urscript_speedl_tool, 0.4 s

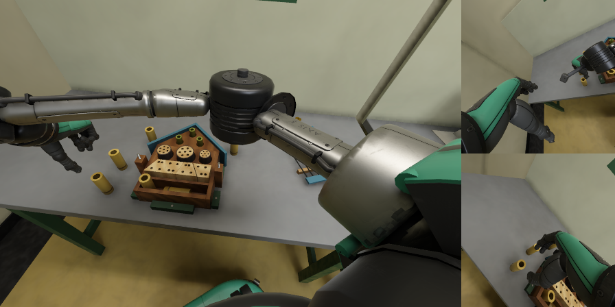R -342 345 289, 0 100 0, -24 0 97, 52, tips 15 13 124, 24 80 125, 6 80 126, -10 40 66, -22 39 60. L -464 108 90, 0 100 0, 32 0 -95, 96, tips 15 12 123, 21 -106 124, 4 -106 125, -13 -107 122, -28 -104 102. Base. Head -28 43. Camera 505, 3 74 67, 100 -4 0

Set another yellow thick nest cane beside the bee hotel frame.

speedl(in_tool([0.005, 0.001, 0.035, 0.00, 0.00, 0.00]), a=5) # right
rq_move(134) # right
set_thumb([0.000, 0.013, 0.000]) # right
set_index([0.000, -0.008, 0.000]) # right
set_middle([0.000, -0.008, -0.002]) # right
set_ring([0.000, 0.000, 0.000]) # right
set_little([-0.001, 0.003, -0.003]) # right
speedl(in_tool([0.000, 0.000, 0.000, 0.00, 0.00, 0.00]), a=5) # left
rq_move(0) # left
set_thumb([0.000, 0.000, 0.000]) # left
set_index([0.000, 0.000, 0.000]) # left
set_middle([0.000, 0.000, 0.000]) # left
set_ring([0.000, 0.000, 0.000]) # left
set_little([0.000, 0.000, 0.000]) # left
set_base([0.000, 0.000, 0.000])
set_head([0.00, 0.00])
